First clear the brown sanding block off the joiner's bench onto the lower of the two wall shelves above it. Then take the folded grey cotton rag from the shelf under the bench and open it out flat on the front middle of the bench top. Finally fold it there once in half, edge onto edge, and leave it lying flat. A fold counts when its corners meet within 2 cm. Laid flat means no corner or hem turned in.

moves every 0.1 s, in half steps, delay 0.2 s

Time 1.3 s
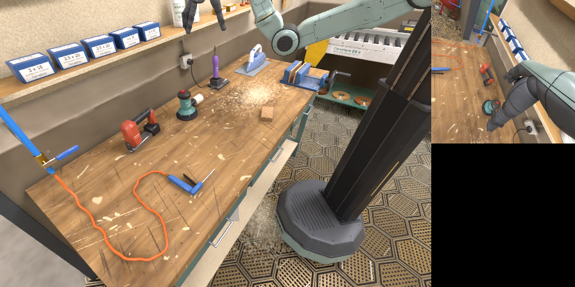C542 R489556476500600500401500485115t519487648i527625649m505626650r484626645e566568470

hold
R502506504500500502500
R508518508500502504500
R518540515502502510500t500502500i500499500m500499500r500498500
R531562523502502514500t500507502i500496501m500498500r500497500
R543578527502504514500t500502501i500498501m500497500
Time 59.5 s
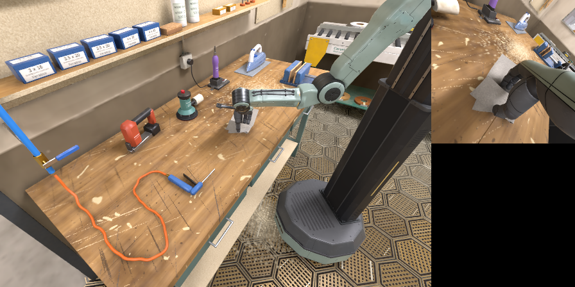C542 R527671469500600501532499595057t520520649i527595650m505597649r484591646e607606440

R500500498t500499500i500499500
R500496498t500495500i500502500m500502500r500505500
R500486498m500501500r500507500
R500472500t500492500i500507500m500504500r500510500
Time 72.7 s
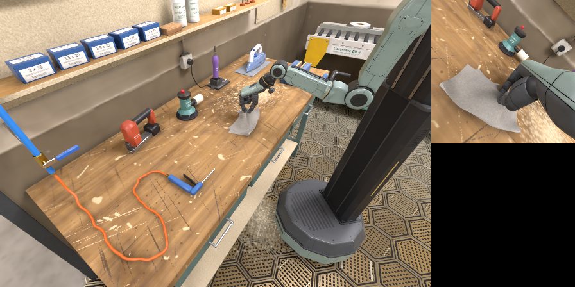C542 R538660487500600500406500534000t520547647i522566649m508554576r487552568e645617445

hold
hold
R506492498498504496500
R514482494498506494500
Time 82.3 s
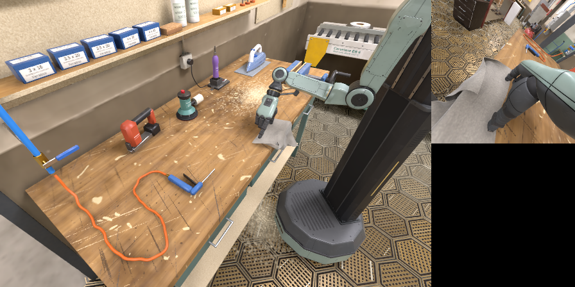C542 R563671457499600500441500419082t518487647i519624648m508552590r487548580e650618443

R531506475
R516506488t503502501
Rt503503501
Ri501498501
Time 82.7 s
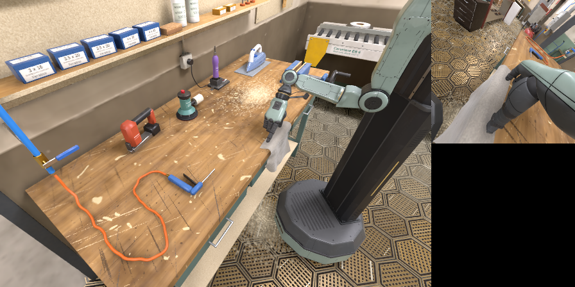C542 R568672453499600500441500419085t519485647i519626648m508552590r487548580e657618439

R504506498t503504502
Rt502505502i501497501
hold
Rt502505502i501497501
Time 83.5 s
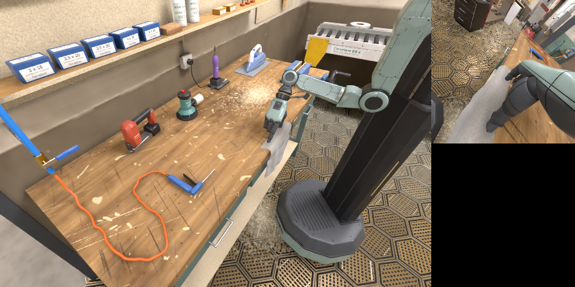C542 R568672453500600500441500419083t520486647i520625648m508552590r487548580e657618439

Ri500497501
hold
hold
Rt501505502i500496501
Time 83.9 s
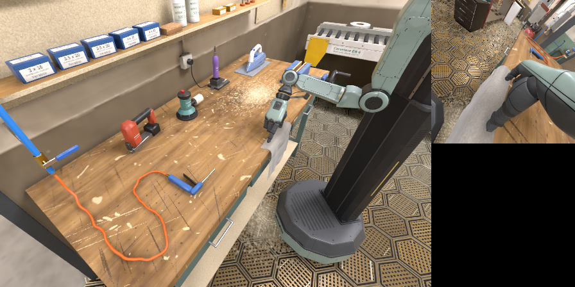C542 R568671453500600500441500419082t520487648i520625648m508552590r487548580e657618439

Ri500495501
Ri500495501
Ri500495502
Rt501505502i500494502
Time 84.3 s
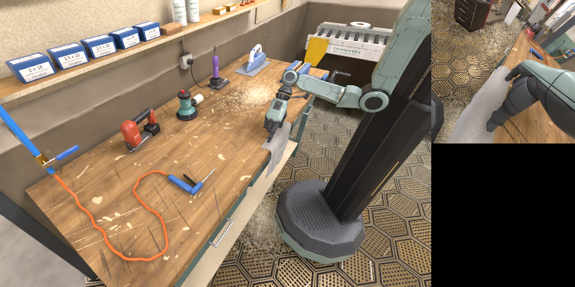C542 R568671453500600500441500419081t520487648i520623649m508552590r487548580e657618439

Ri501493502
hold
R496508504
R486508510t500504501i500495501
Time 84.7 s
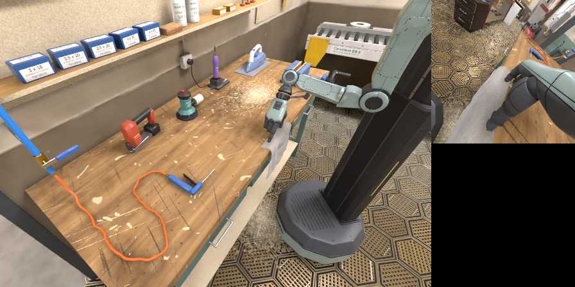C542 R568671453500600500441500419079t520488648i520620650m508552590r487548580e657618439

R477508519i499495501
R469510523i499495501
R459510529t497502501
R449508536t496501500
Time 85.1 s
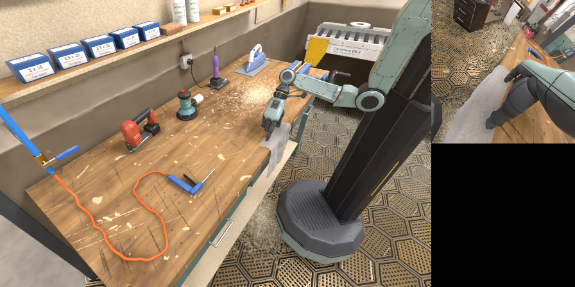C542 R564671456500600499441499419076t523490648i521617650m508552590r487548580e652618441

R441510540t496500500
R437510542502502500500t496500500
R437508542i499496501
R437508542t497501500
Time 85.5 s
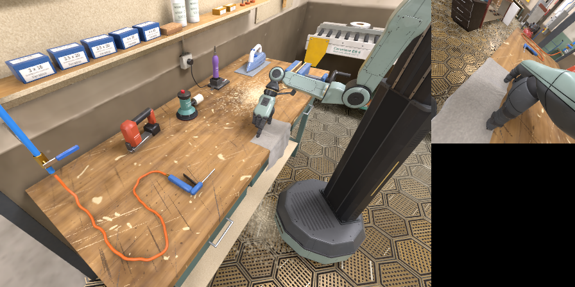C542 R552671464500600499441499420077t520488648i521617651m508552590r487548580e640616449

R439510542
R439510542i499497500
R437508542i498498500
R437510542
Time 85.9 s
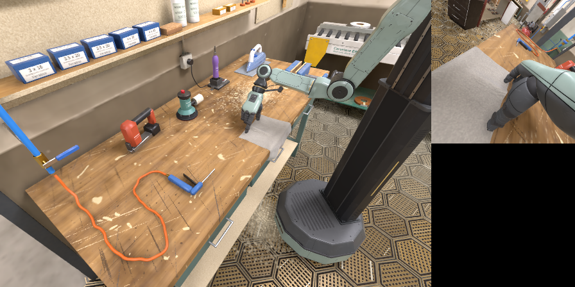C542 R539671473499600499441499420077t519488648i520616651m508552590r487548580e627613457

R437510540t499501500i499499500
R437508540
R439508542
R441508540
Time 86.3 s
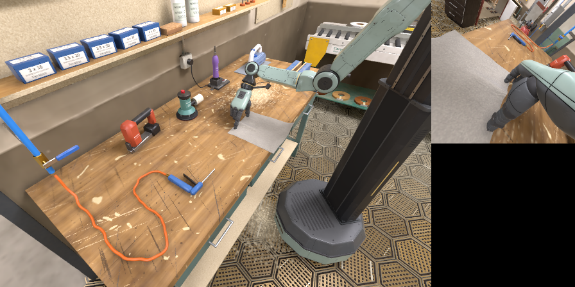C542 R524671483500600499440499420077t519488647i519616650m508552590r487548580e613606466

R451508533t499501500
R465508523i500497501
R480508513t500501500
Ri501497501
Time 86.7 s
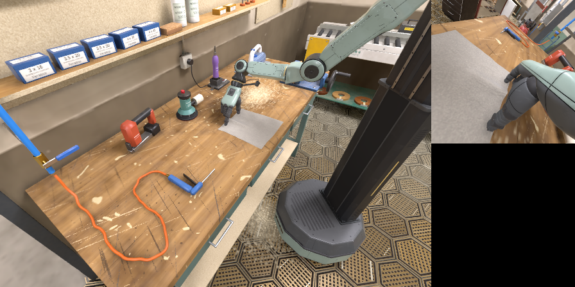C542 R515671489500600499441499420077t519488647i519616651m508552590r487548580e601597473

Rt500502500
hold
Rt500503500i500498500
hold
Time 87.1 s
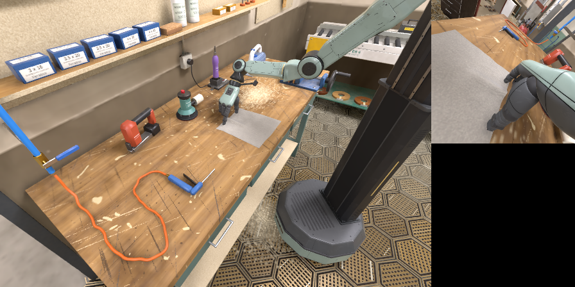C542 R515671490499600499440499420076t519489647i520616651m508552590r487548580e600596474

Rt501504501
hold
hold
Ri499497501
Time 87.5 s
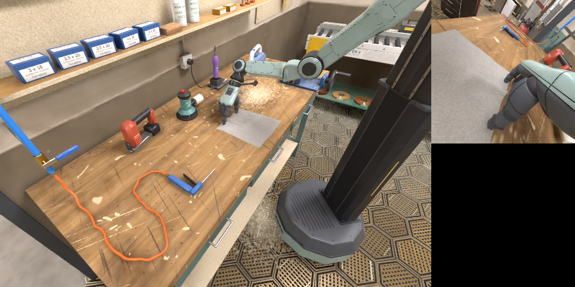C542 R515671490499600499440499420075t519490647i520616650m508552590r487548580e600596474

Ri499496501
Rt501502501
Rt502502500
hold
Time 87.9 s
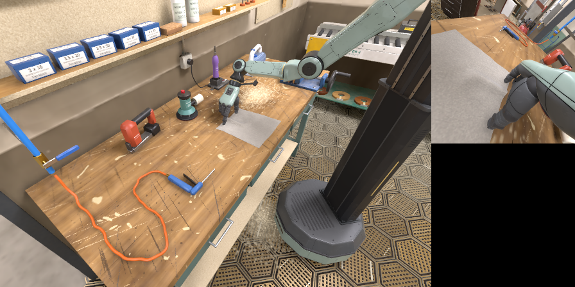C542 R515671490499600499441499420074t519491648i520616651m508552590r487548580e600596474

hold
hold
hold
hold
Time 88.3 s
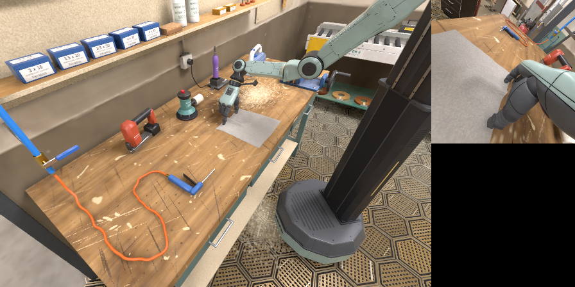C542 R515671490499600499441499420073t520492647i520616651m508552590r487548580e600596474

hold
hold
Ri500497500
R502504500
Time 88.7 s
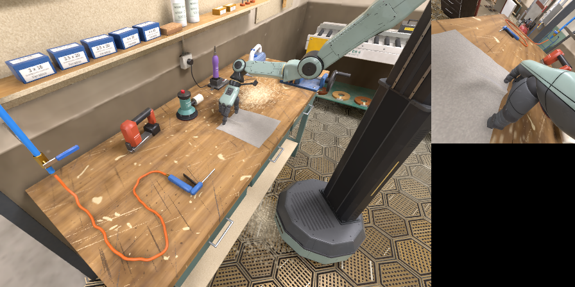C542 R515671490499600499441499420073t520492647i520616651m508552590r487548580e600596474

R502492500
R502476500502504498500t499505502i500493502
R502460502504508496500t499499501i500501500
R504460502506516494500t499501501i500504499
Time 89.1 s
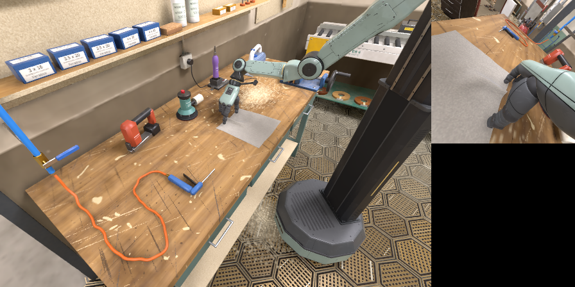C542 R515668490500600500439500421068t520494648i520611652m508552590r487548580e602597473

R506478504508526492500t500497500i500510498
R508498506508532492500t499500500i500505499
R508502508508534492500
R510500508508534494500t500504500i500497500
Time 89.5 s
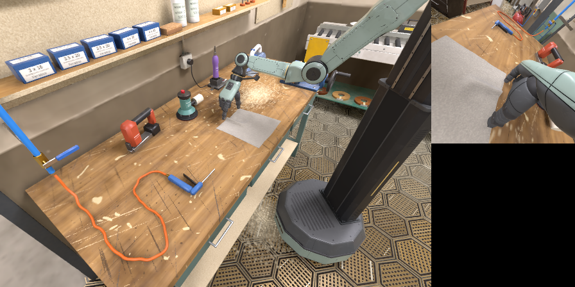C542 R516664491506600505426507433074t520492649i520619650m508552590r487548580e606601469

R514500508506536496500t500504501i500496501m500500499
R514500508506536496500t500501500i500499500m499500500
R514500508506534496500t500502500i500498500
R516500508504534498500t500503499i500497499
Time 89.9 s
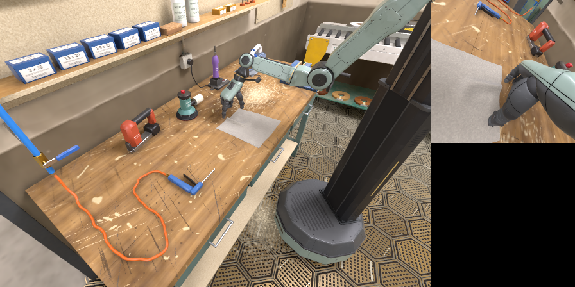C542 R519664493512599507411513456069t519496649i520616650m508552589r487548580e612605464

R516498508504536500500i500496500
R518498509504536500500t500504500i500496500
R518498509504536502500m501500500
R518498509502536502500t500506501i500494501m501500498r500500498
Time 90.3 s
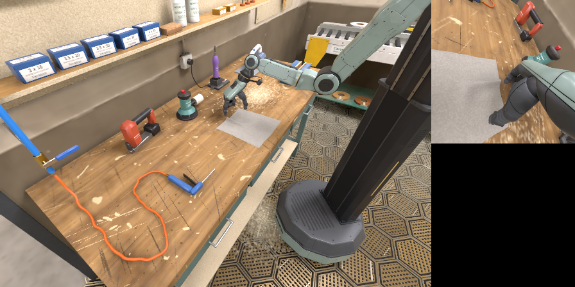C542 R523663495514599506403515482063t519499649i520611650m507552590r487548580e618609460

R518498509502534502500t500502500i500498500m501500500r500500501
R518498511502534504500t500503500i500497500m500500501r500500501
R520496511502536506500t500502499r500500501
R520496511502536506500t500503500i500497500
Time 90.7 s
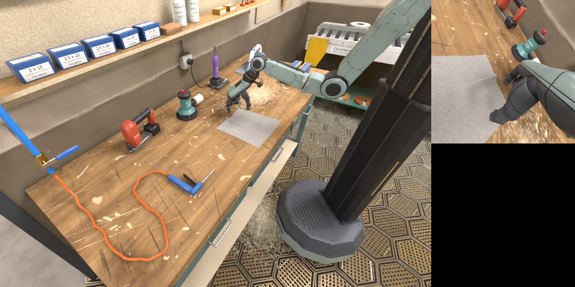C542 R527663497513599503401513509057t520504649i520607650m508552589r487548580e625612456

R520496511502534506500t500504500i500497500
R520494513500534508500t500505500i500497500
R520494513500534508500i500497500
R520494513500534508500t500504500i500497500
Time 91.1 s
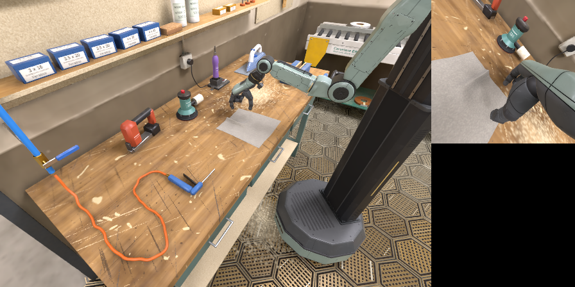C542 R532661500507600500408507539049t520509649i520603650m508552590r487548580e632614452

R518494513500530510500t500504500i500497500
R516494510502524508500t500504500i500496500
R510494508502518506500t500503500
R506498504500510502500i500499500
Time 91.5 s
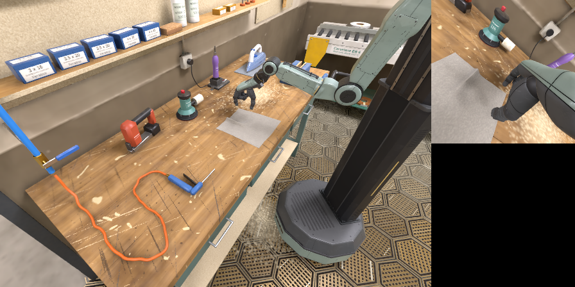C542 R535660502501600500417501556043t520513649i520600650m508552590r487548580e637616449

Rt500506500i500495500m500500498r500500498
R498500500500500500500t500499500i499500500m500500499r500500499
Rt500504500i500496500
Rt500498500i500501500m500500501r500500501
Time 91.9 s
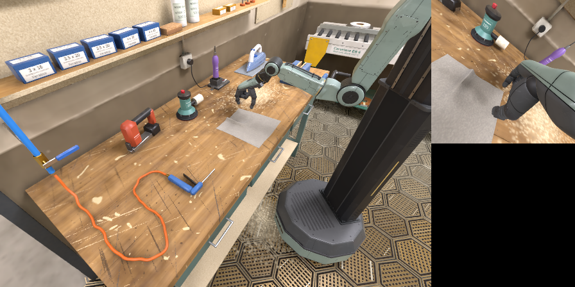C542 R536660503500600500420500560038t520517649i520596650m508552589r487548579e638616449

R500506498t500499500
R500516498i500501500
R498530496t500501500i500499500
R496544494t500501500
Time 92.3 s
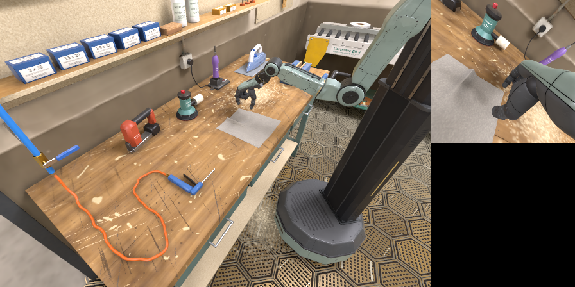C542 R536661502500600500420500560039t520516649i520596650m508552590r487548580e638616449

R496548494
R498538498
R504522504500506500500
R510510514500514500500
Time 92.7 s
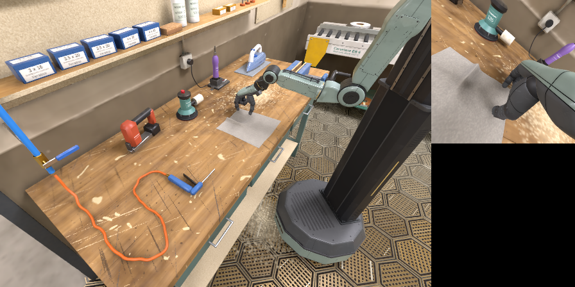C542 R535671501500600500420500560038t520517649i520595650m508552590r487548580e639616448

R517508518500518500500
R519506521500520498500
R515496518500516498500t499499500i499502499
R508476510500508498500
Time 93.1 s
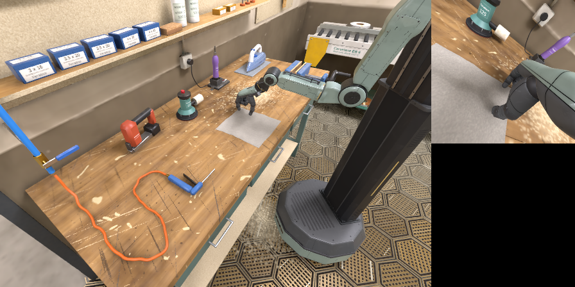C542 R537671505499600500427499569038t520517649i520595650m508552590r487548580e639616448

R502460504
R502462500t500499500i500501500
R502476498
hold
